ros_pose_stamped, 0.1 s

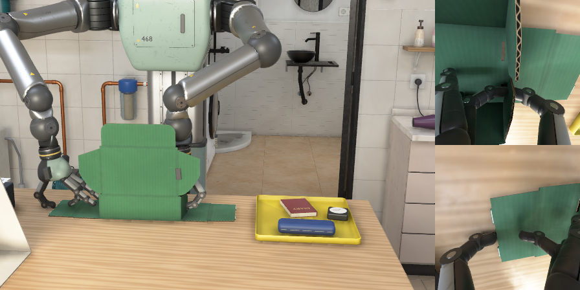R 501 -236 4, 0 16 -99, 0 99 16, 35, tips 0 -27 128, 23 103 129, 0 26 131, -23 100 132. L 519 115 17, 3 8 -100, 1 100 8, 0, tips 0 11 129, 23 -91 139, 0 -5 131, -23 -85 141. Base. Camera 2025 313 595, -97 -7 -25, -7 100 1
right_pose: {position: {x: 0.5012, y: -0.2364, z: 0.0039}, orientation: {x: -0.001, y: 0.997, z: 0.078, w: 0.000}}
right_gripper: {position: 0.0347}
right_thumb: {thumb_x: 0.0000, thumb_y: -0.0267, thumb_z: 0.1284}
right_index: {index_x: 0.0230, index_y: 0.1027, index_z: 0.1289}
right_middle: {middle_x: 0.0000, middle_y: 0.0258, middle_z: 0.1308}
right_ring: {ring_x: -0.0230, ring_y: 0.0997, ring_z: 0.1317}
left_pose: {position: {x: 0.5188, y: 0.1155, z: 0.0173}, orientation: {x: 0.003, y: 0.999, z: 0.039, w: 0.013}}
left_gripper: {position: 0.0000}
left_thumb: {thumb_x: 0.0000, thumb_y: 0.0109, thumb_z: 0.1286}
left_index: {index_x: 0.0230, index_y: -0.0906, index_z: 0.1389}
left_middle: {middle_x: 0.0000, middle_y: -0.0055, middle_z: 0.1305}
left_ring: {ring_x: -0.0230, ring_y: -0.0848, ring_z: 0.1407}
base: {forward: 0.0000, left: 0.0000, turn_left: 0.000}

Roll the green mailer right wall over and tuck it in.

right_pose: {position: {x: 0.5024, y: -0.2326, z: 0.0023}, orientation: {x: -0.007, y: 0.997, z: 0.078, w: -0.001}}
right_gripper: {position: 0.0330}
right_thumb: {thumb_x: 0.0000, thumb_y: -0.0258, thumb_z: 0.1286}
right_index: {index_x: 0.0230, index_y: 0.1021, index_z: 0.1292}
right_middle: {middle_x: 0.0000, middle_y: 0.0228, middle_z: 0.1293}
right_ring: {ring_x: -0.0230, ring_y: 0.1028, ring_z: 0.1287}
left_pose: {position: {x: 0.5191, y: 0.1179, z: 0.0018}, orientation: {x: -0.004, y: 0.995, z: 0.095, w: 0.005}}
left_thumb: {thumb_x: 0.0000, thumb_y: -0.0057, thumb_z: 0.1167}
left_index: {index_x: 0.0230, index_y: -0.0888, index_z: 0.1398}
left_middle: {middle_x: 0.0000, middle_y: 0.0219, middle_z: 0.1079}
left_ring: {ring_x: -0.0230, ring_y: -0.0823, ring_z: 0.1425}
